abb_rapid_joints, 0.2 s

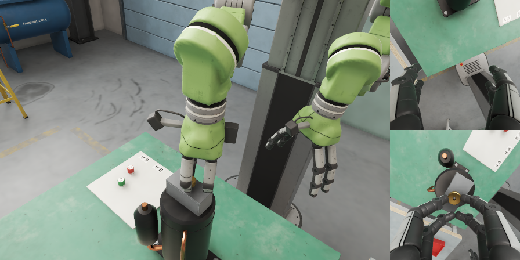R joints -29 34 29 52 66 -155 -117, 564 72 284, 0 0 -100, -84 -54 0, 20, tips 18 -19 146, 18 17 146, -18 7 143, -18 -7 142. L joints 1 -55 76 97 67 -150 130, 342 180 237, 7 -9 -99, -41 -91 5, 126, tips 18 74 147, 18 -74 147, -18 -74 147, -18 74 147. Torso joints 782. Base. Camera 835 269 659, -62 -49 -61, -65 76 5
T_ROB_R: MoveAbsJ [-29.2,34.2,29.5,51.8,66.2,-155.1,-117.0], vmax, fine, tool0;
T_ROB_R: g_MoveTo 20.1;
T_ROB_R: Set_thumb [18.2,-18.6,146.4];
T_ROB_R: Set_index [18.4,17.5,146.4];
T_ROB_R: Set_middle [-18.4,6.8,142.6];
T_ROB_R: Set_ring [-18.4,-7.1,142.4];
T_ROB_L: MoveAbsJ [0.6,-54.9,75.7,96.9,67.2,-150.1,129.6], vmax, fine, tool0;
T_ROB_L: g_MoveTo 126.1;
T_ROB_L: Set_thumb [18.4,74.0,146.6];
T_ROB_L: Set_index [18.4,-74.1,146.5];
T_ROB_L: Set_middle [-18.4,-74.1,146.5];
T_ROB_L: Set_ring [-18.4,74.1,146.5];
Set_torso [782.4];
Set_base [0.0,0.0,0.0];

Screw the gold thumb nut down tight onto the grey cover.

T_ROB_R: MoveAbsJ [-29.0,35.0,32.6,45.3,60.2,-148.2,-92.7], vmax, fine, tool0;
T_ROB_R: g_MoveTo 4.9;
T_ROB_R: Set_thumb [18.3,-8.4,142.8];
T_ROB_R: Set_index [18.4,2.7,140.6];
T_ROB_R: Set_middle [-18.4,2.4,140.6];
T_ROB_R: Set_ring [-18.4,-2.8,140.7];
Set_base [0.1,0.0,0.0];
